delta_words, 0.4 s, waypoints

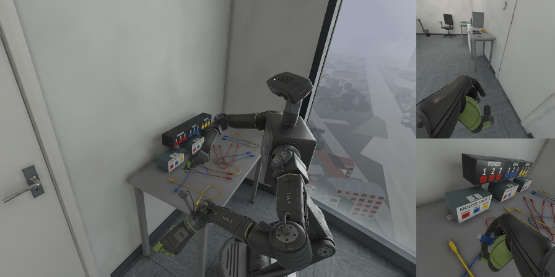R -101 789 1086, -43 90 0, 0 0 100, 5, tips 18 32 106, 18 60 108, 6 45 64, -10 43 57, -22 41 52. L -141 708 522, -56 77 31, 49 0 87, 11, tips 17 -28 106, 18 -66 108, 6 -43 74, -10 -40 66, -22 -39 60. Base. Camera 1609, 2 46 89, 100 -5 0

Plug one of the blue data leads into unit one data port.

R left 8 down 15 away 64 cw 27 tipright 2 close 5t500502499i501495498m500500499r500500499l501499499 L right 0 open 1t500500500i500500500m500500500r500499499l501500499 B500500500
